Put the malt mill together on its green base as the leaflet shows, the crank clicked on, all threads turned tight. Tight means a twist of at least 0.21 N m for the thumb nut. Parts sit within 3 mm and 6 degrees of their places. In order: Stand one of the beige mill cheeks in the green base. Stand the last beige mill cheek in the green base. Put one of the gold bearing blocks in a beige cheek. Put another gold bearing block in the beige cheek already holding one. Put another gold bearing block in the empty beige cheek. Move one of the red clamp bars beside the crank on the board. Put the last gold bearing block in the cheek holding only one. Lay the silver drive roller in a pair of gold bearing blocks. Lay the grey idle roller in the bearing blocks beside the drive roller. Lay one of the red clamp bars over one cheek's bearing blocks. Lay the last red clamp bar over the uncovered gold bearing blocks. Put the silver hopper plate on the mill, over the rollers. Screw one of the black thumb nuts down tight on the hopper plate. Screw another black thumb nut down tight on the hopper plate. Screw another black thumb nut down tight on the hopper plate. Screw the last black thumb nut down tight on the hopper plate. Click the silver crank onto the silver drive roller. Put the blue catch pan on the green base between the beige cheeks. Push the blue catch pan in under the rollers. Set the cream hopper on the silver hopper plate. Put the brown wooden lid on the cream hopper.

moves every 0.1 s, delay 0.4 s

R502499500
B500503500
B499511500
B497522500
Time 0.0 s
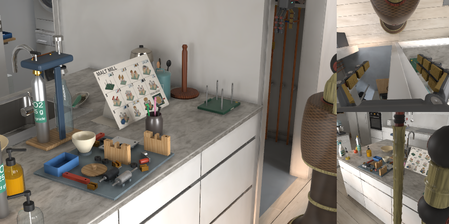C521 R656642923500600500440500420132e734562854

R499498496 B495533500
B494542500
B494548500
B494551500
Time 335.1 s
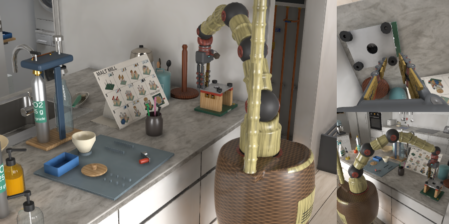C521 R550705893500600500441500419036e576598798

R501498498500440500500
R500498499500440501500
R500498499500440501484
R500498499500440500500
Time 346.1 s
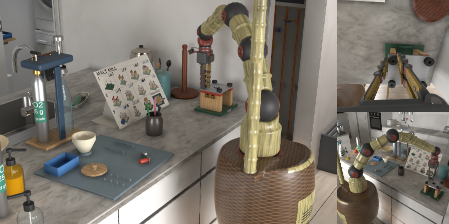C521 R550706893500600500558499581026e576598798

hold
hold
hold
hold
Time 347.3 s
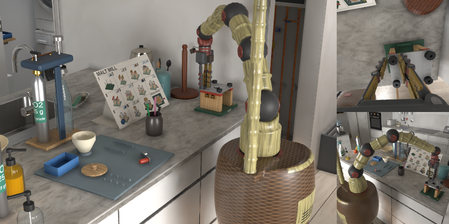C521 R550706893501600500556499583035e576599798

R500498498500440500500
R500498498500441500500
R500498498500441500500
R500498499500440500500
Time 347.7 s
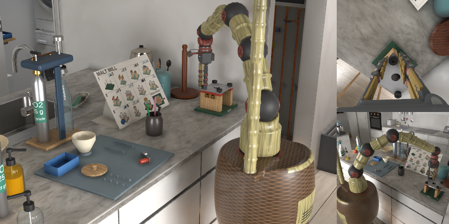C521 R550706893500600500471500596035e576598798

R501498499500440500500
R501498498500440500500
R500498498500440500500
R500498498500440500500
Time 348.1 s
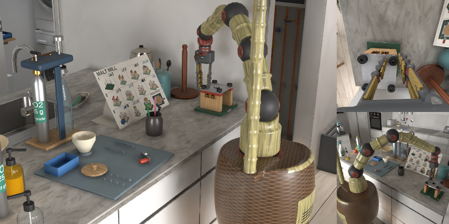C521 R550706893500600500408500538035e576598798

R500498499500440500500
R500498499500440500500
R500498498500440500500
R501498498500440500500
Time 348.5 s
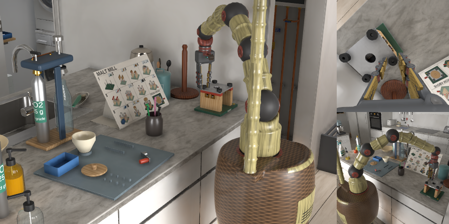C521 R550706893500600500407500463035e576598798

R501498498500440500500
R500498499500440500500
R500498499500440500500
R500498498500440500500
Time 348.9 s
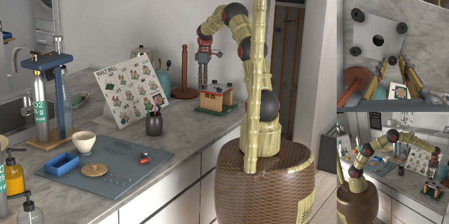C521 R550706893500600500481500402035e576599798

R500498498500440500485
R500497498500440501500
R500497498500445501500
R501498499500465500500
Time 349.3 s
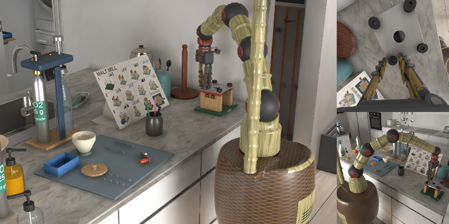C521 R550706893501600500564500423035e575599798

hold
R500498498500498500500
hold
R501498498500500500491
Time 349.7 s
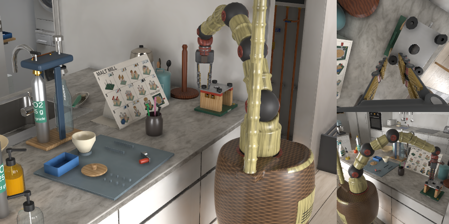C521 R550705893500600500600500495031e576598798

hold
R501498498500504500500
R501498498500525500500
R501498498501547500500
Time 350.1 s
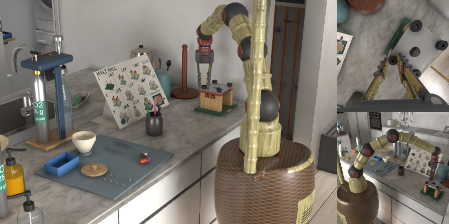C521 R550706893500600500600500500026e576598798

R501498498501558500500
R501498498500560500500
R501498498500560500500
R501498498500561500500
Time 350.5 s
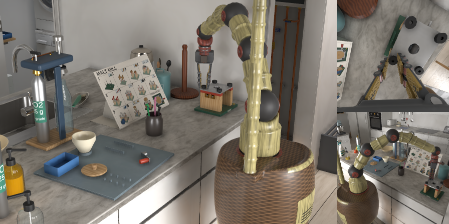C521 R550706893500600500597500476026e576598798

R501498498500561500500
R501498497500561500500
R501498497500561500500
R501498497500560500500
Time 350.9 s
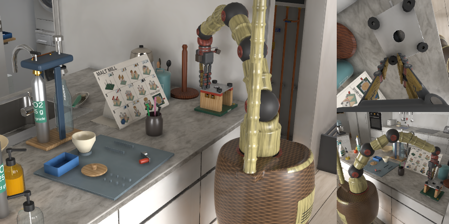C521 R550706893500600500544500410026e576598798

R501498497500560500500
R501498497500561500500
R501498497500561499500
R501498497500561499500
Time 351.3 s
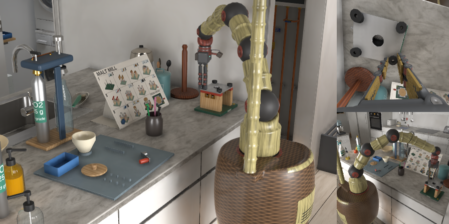C521 R550706894500600500457500409026e576598798

R500498497500560499500
R500498497500560499500
R500498497500561500500
R500498497500561500500
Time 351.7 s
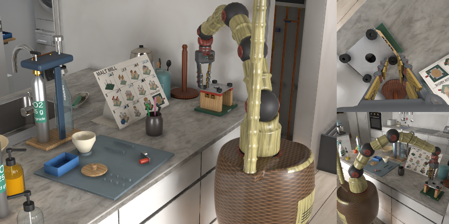C521 R550706894500600500403500476026e576598798

R500498497500560500500
R500498497500560500500
R500498497500561500500
R499498498500561500500
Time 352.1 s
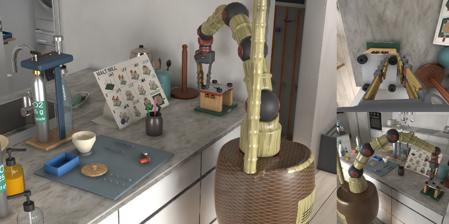C521 R551706894500600501420499560026e576598798

R499498498500561500500
R500498498500560500500
R500498498500560500500
R500498498500556500510
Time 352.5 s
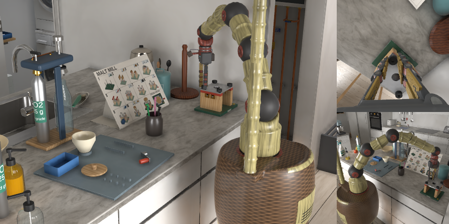C521 R551706893500600501495499600026e576598798

R500498498500536500500
hold
hold
hold
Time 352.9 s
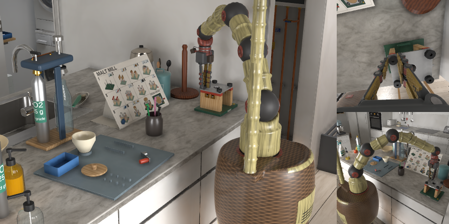C521 R550706893500600501574499567026e576598798

hold
R500498499500496500500
R500498499500478500500
R500498498500458500500
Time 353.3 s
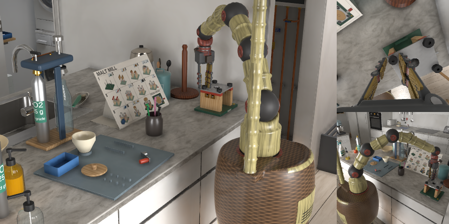C521 R550706893500600501587499550036e576598798

R501498498500448500500
R501498498500446500500
R500498498500446500500
R500498498500446500500
